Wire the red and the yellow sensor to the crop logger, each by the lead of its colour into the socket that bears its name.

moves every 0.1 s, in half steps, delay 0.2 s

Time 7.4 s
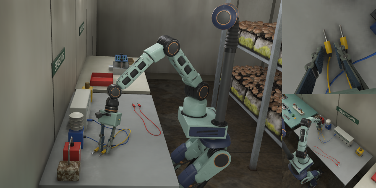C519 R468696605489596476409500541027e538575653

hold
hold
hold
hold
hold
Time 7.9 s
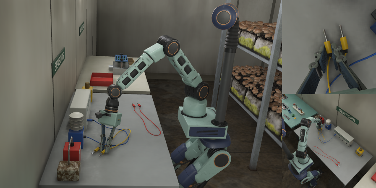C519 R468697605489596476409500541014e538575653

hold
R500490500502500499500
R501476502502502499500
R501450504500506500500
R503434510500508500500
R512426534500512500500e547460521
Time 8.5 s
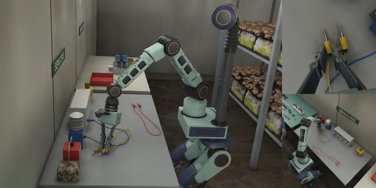C519 R468693605489597477409500542013e540573654

R520434561500516500500
R529456582500516500500
R532482598502518499500
R533498602502518499500
R534500603502518499500
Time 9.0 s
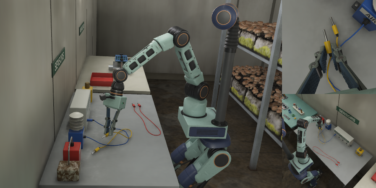C519 R473677620486596477416500554013e553562665

R535500605502516499500
R534500603502516499500
R529500604502518499500
R527500604502518499500
R517502604502518499500
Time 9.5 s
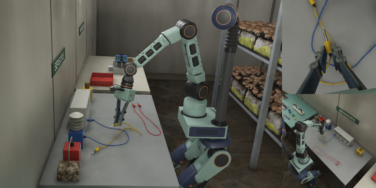C519 R483677649482596480426500567013e564555678

R505502606502518499500
R492502609502518499500
R482502606502516499500
R475502607500516500500
R473500604501518502500
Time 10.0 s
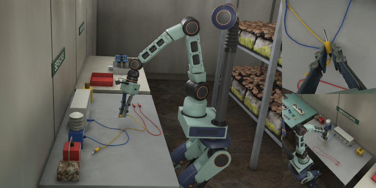C519 R485677678480597484438500579013e566554685

R471500605503518500500e465510505
R473502604503518500500e460512504
R472502606501518502500e456514509
R472502606501518502500e454516516
R474502605500518500500
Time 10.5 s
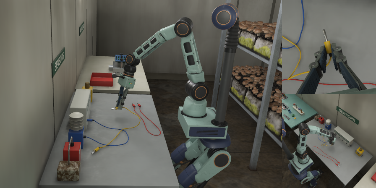C519 R477677707477597487452500588013e556557688

R474502602500518500500
R473500604501518502500
R473500604501518502500
R474500605501518502500
R473502604501518502500
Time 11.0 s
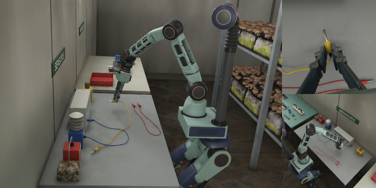C519 R470678736475596491468501595013e542563696

R470506601503516500500e449542536
R465512597503516500500e446548538
R460518588501516502500e450550543
R458522579501516502500
R460526562501514502500
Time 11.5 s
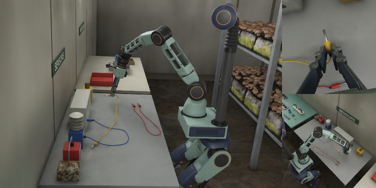C519 R461680764475597495483500599013e528575707

R466524545501510502500
R476516527501506502500
R486508514501504502500
hold
R498500501
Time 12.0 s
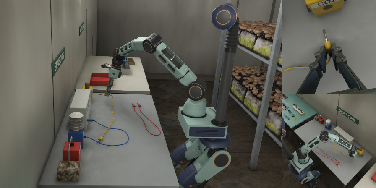C519 R452685777474597498492500600013e521585714

R500500500
hold
R498500501
R489500506
R480502513
R472502517498498501500
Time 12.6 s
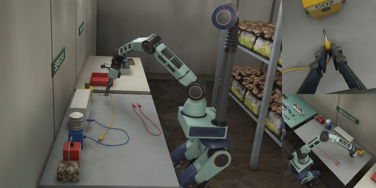C519 R451685778474596498493500600013e520586715

R468502515500498503500
R469502509
R473500504
R476500502
R479500499
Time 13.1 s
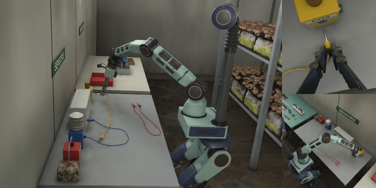C519 R444686781473596498492500600013e517593719

R480500498
R478498497
R473498498
R473498498
R468498498
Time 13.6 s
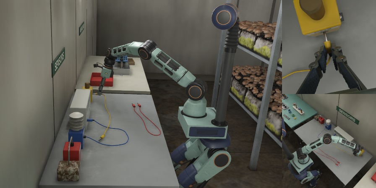C519 R438686781473596498492500600013e514597721

R466498496
R459498497
R456498496
hold
hold
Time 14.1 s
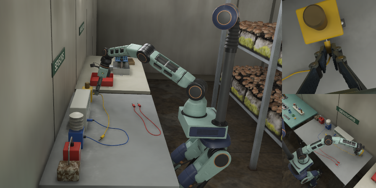C519 R433686780475597498492501600014e512603723

R482498499
R492500499
R500500500
R504500499
hold
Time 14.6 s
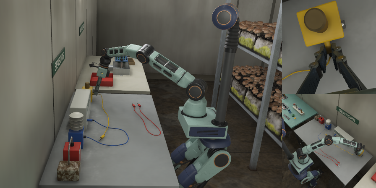C519 R433686780474597498492500600013e513601722

R504498499
hold
hold
R506498501500500500514
hold
hold
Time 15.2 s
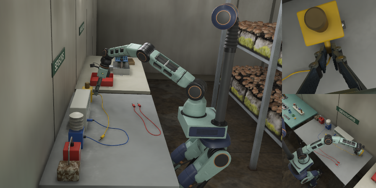C519 R433686780473596498492500600013e513600721

R500500500
hold
hold
R503494500
R508484501
R516468498500498500500e507480489
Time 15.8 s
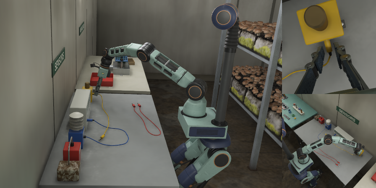C519 R434686780473596498492500600028e514599721

R525450490500492500500
R531444465500486500500
R536450436499480498500
R531466411499476498500
R523486400499476498500
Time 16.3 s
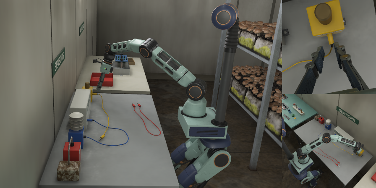C519 R440675775473596496485499599028e519587714

R518498394500474497500
R516502392500474497500e525464444
R516502392499476498500e526466449
R515502394499476498500e529468456
R516502392499474498500e529472459
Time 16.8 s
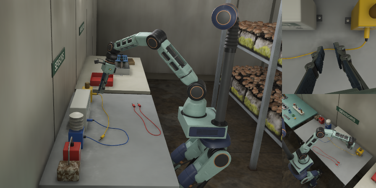C519 R446672747475596490462499593028e528574699

R516502395499474498500
R516500395499476498500
R515500394500476500500
R516502392500474500500
R516502392499474498500
